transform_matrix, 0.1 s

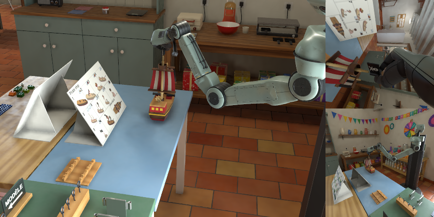R 518 -683 367, -29 -72 -62, 90 -42 7, 1, tips 20 42 148, 21 70 150, 8 54 76, -13 51 67. Base. Camera 740 1159 963, -11 -89 -45, -99 11 1
matrix: 0.315 0.903 -0.292 0.518 0.543 -0.424 -0.725 -0.683 -0.778 0.070 -0.624 0.367; gripper: 0.001; thumb: 0.020 0.042 0.148; index: 0.021 0.070 0.150; middle: 0.008 0.054 0.076; ring: -0.013 0.051 0.067
base: 0.000 0.000 0.000

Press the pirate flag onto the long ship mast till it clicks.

matrix: 0.308 0.906 -0.289 0.521 0.554 -0.418 -0.720 -0.683 -0.774 0.061 -0.631 0.362; gripper: 0.000; thumb: 0.023 0.060 0.142; index: 0.024 0.054 0.144
